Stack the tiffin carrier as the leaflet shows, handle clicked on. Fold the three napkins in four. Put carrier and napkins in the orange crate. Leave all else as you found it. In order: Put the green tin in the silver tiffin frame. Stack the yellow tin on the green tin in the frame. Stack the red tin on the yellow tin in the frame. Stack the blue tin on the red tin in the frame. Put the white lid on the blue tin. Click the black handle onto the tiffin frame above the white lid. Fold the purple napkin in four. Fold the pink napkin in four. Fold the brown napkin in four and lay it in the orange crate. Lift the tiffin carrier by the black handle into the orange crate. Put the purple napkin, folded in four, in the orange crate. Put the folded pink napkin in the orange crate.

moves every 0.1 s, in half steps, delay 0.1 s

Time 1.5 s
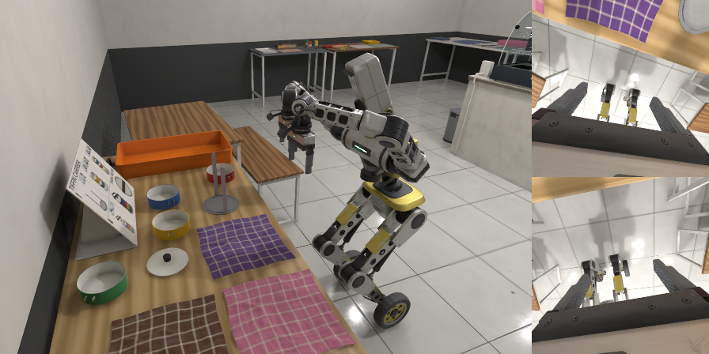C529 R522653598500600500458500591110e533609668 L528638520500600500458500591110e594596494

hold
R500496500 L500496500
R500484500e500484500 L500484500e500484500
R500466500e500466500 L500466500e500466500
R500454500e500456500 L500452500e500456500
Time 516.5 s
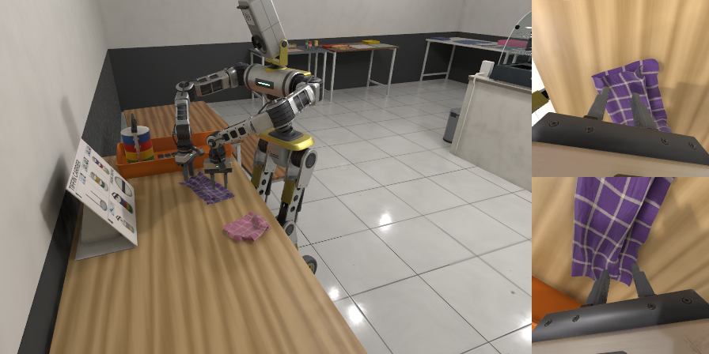C529 R412684582501600501473501404039e403605649 L449684558500600500400500490039e510596538

R497496488498468501500 L504494519502530499500e497490502
R498496485500468500500 L502494520500530500500
R498496485500470500500 L502496520500530500503
R499496487500470500500 L505498520500528500500
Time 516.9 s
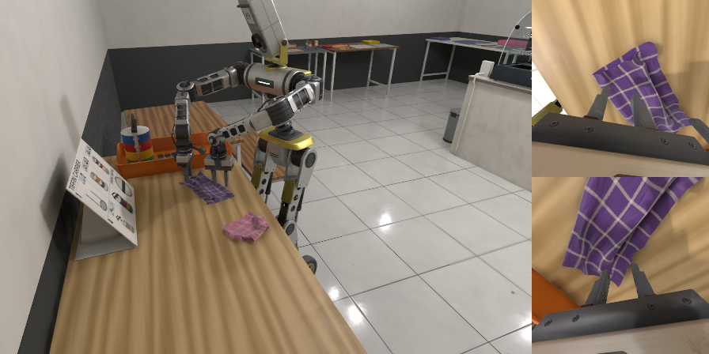C529 R411683579500600500499500400039e404605647 L449682562500600500401500516040e509595538

R499494487500468500500 L505496520500528500500
R499496487500468500500 L502494520500530500500
R499496487500470500500 L502494520500530500500
R499496487500470500500 L502494520500530500500
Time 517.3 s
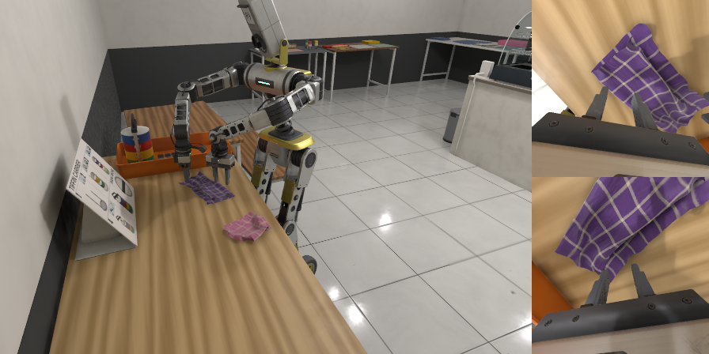C529 R411682576500600500522500402039e405605645 L450681567500600500407500537042e509595539

R498496485500468500500 L502496520500530500500
R502498483500468500500 L496500521498530501500
R510500481500470500500 L488504523497528502500e478496513
R523506473501470497500e520506470 L475512528494528506500
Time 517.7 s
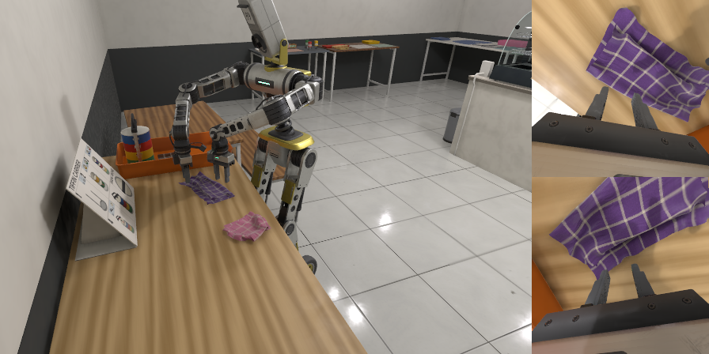C529 R411682573500600500541500409039e407605642 L450681570499600500416500554042e507594540

R533512465503470494500e534506455 L467514531491526508503
R536512463503474494500 L466514529491522508500
R536516470504480495500 L472516523492518507500
R528512477502484496500 L477512516496514505500
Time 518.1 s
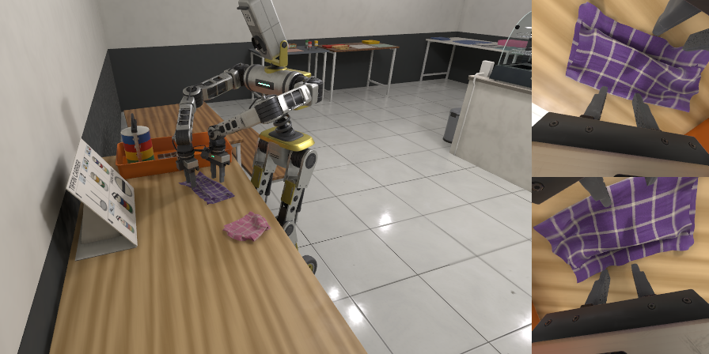C529 R418684566504600503561500421039e414607634 L443684577494600494429500570045e500595544

R520510484502488496500 L484506512498510504500
R511504491 L491502508
L498502504498502501500
hold
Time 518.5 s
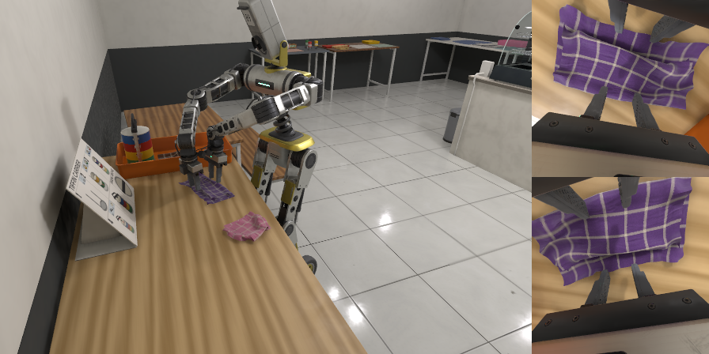C529 R422686563506600505566500425039e419609629 L440685579491599492433500574045e497596547

L500500500
hold
hold
R500514512500500500505 L502512511
R500528521500498500500 L504524519500498500500
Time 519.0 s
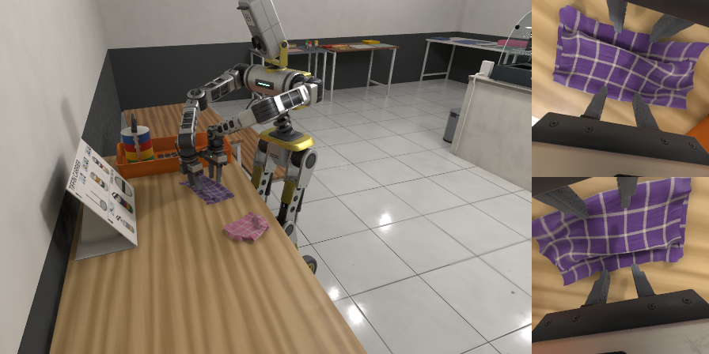C529 R422686563506600505566500425039e419609629 L440685579491599492433500575045e497596547

R501532518 L504530514
R500526507 L500526504
R500520500 L500520500
R500514500 L500514500
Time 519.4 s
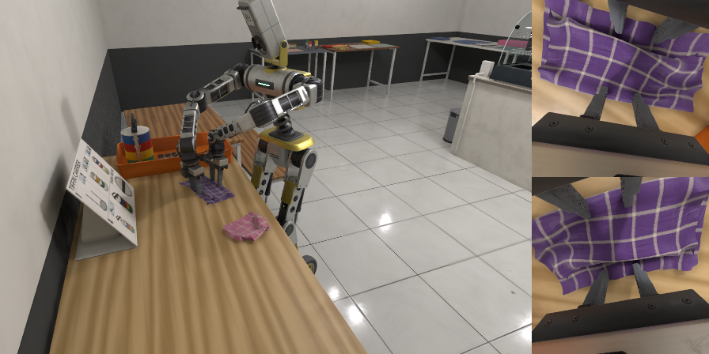C529 R422692566506600505567500426044e418612631 L441691582492599492433500574045e495600549

R500506500 L500506500501500502497
hold
hold
hold
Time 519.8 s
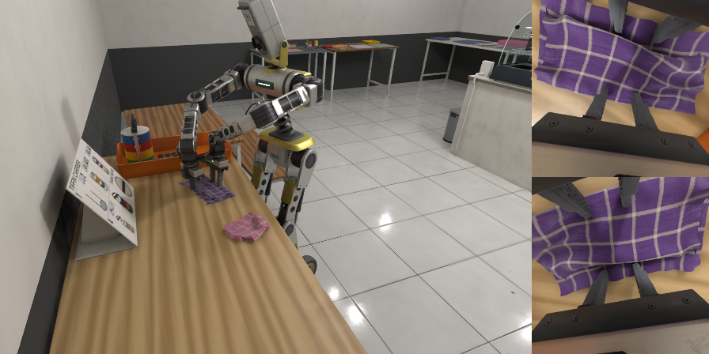C529 R422693566506600505567500426044e419613631 L441692582491599492433500574042e495601549

hold
R500506500500500500490 L500502500500500500493
hold
hold
hold
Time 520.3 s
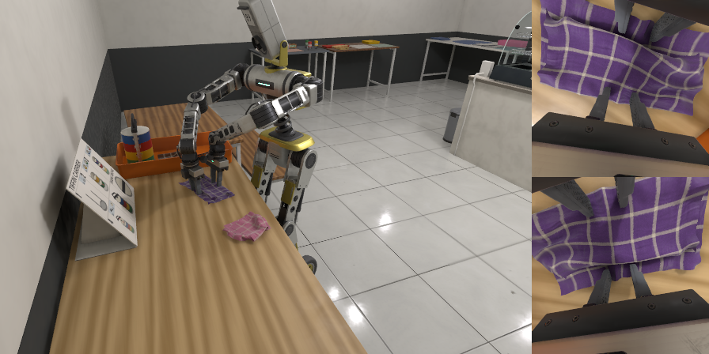C529 R422693565505600504567500426034e419613631 L441692582491599492433500574035e495601549

R501506502502500499492 L500502500500500500490
hold
hold
R501506502500500500500
R501506502500500500490 L499502498499500498492
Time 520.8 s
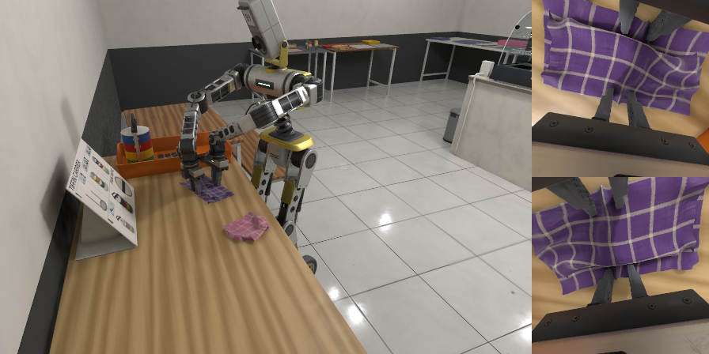C529 R422693565505600505567500426026e419613631 L441692582491599492433500574025e495601549

R501506502500500500490
hold
hold
R501506502502500499493 L500502500500500500492
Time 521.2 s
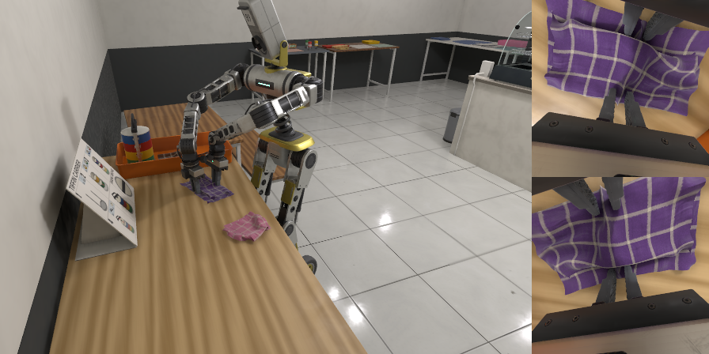C529 R422693565505600504567500426016e419613631 L441692582491599492433500574017e495601549

hold
hold
hold
R499506503500500500495 L500502500500500500495
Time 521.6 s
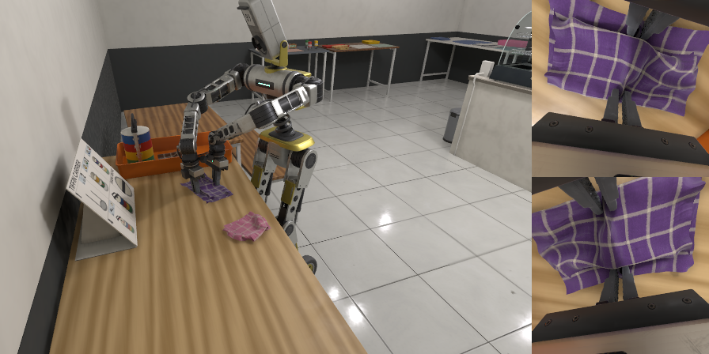C529 R422693565505600505567500426009e419613631 L441692582491599492433500574008e495601549

hold
hold
R500506500502500499500
hold
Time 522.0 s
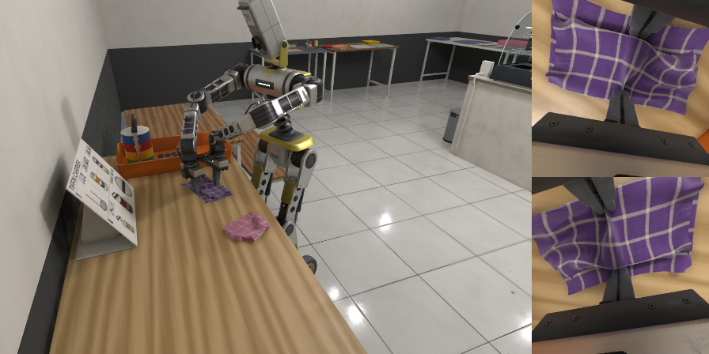C529 R422693565505600504567500426002e418613631 L441692582491599491433500574003e495601549

hold
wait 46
R501498502 L499494498
R501488502 L497484499
R500474500 L497472499e499480498
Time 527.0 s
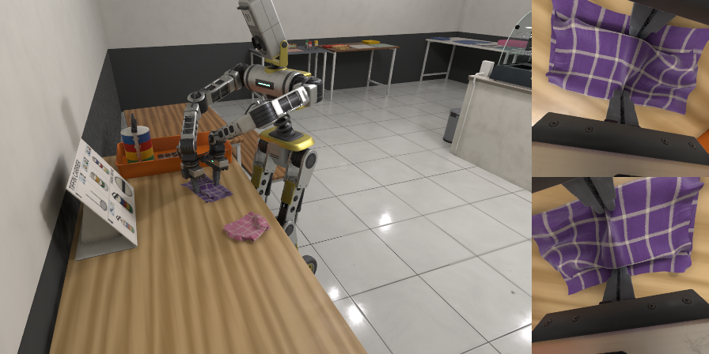C529 R422692566505600505567500426002e419613631 L441692582491599492433500574003e495601549

R500460500 L500462500e503468494
R501450502500502500500e482468506 L501452502500502500500
R501444502500504500500e482462508 L503446501
R502440503500504500500 L504440502500504500500
